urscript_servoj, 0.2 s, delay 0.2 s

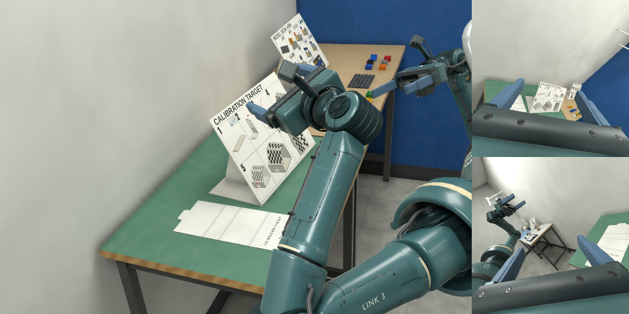R joints 43 24 -1 114 -75 83 -2, 416 -102 388, 8 99 -9, 93 -10 -36, 99. L joints 49 88 17 138 -98 72 71, 350 299 533, 98 -16 -9, -11 -91 41, 98. Torso joints 422. Base. Camera -270 794 844, 74 -47 -48, -58 -81 -10
servoj([0.7527, 0.4157, -0.0119, 1.9940, -1.3010, 1.4401, -0.0413]) # right
rq_move(24) # right
servoj([0.8590, 1.5380, 0.3051, 2.4090, -1.7185, 1.2642, 1.2327]) # left
rq_move(29) # left
set_torso([0.422])
set_base([0.000, 0.000, 0.0000])

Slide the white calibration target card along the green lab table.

servoj([0.6311, 0.3852, -0.0903, 2.1041, -1.6059, 1.2811, -0.2394]) # right
rq_move(159) # right
servoj([0.7536, 1.4581, 0.1339, 2.2968, -1.7491, 1.1164, 1.1301]) # left
rq_move(128) # left
set_base([0.000, 0.000, -0.0001])
